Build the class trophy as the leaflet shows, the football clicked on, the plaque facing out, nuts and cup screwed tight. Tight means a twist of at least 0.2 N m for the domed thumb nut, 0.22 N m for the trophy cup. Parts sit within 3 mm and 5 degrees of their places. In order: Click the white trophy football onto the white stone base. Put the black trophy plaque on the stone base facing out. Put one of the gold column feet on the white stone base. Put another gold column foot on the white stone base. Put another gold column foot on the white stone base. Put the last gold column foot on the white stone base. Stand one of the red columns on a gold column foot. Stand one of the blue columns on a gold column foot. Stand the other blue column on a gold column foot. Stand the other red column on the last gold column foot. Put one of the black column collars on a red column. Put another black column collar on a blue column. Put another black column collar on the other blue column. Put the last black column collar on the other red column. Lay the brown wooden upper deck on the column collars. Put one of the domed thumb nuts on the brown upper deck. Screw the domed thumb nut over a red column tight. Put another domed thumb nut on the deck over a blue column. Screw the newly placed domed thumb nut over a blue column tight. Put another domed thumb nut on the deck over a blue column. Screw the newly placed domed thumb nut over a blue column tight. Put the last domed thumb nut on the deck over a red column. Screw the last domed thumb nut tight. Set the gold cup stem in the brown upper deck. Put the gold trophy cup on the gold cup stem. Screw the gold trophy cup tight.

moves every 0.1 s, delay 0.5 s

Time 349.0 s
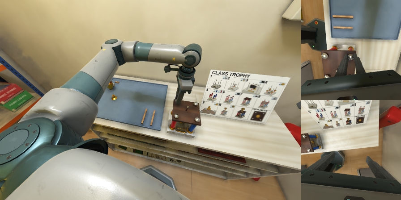C549 R637565291500600500588500453128e657521212 L539611345500600500515500599023e458551369 E528549

L497501499500578501500
L497501500501577501500
L497501500501577500500
L497501500500577500500
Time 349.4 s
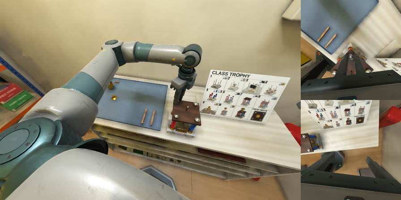C549 R637565291500600500588500453128e657521212 L539611344501600500589499545023e458552369 E528549

L497501500500578501500
L497501501500578501500
L497501501501578500500
L498501501501574500500
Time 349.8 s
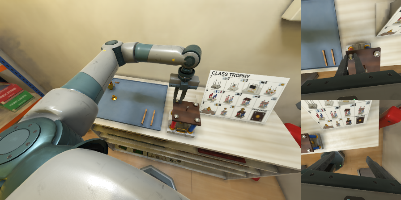C549 R637565291500600500588500453128e657521212 L539612344500600500596500472023e458552369 E528549

L498501500501554500500
L498501500
hold
hold
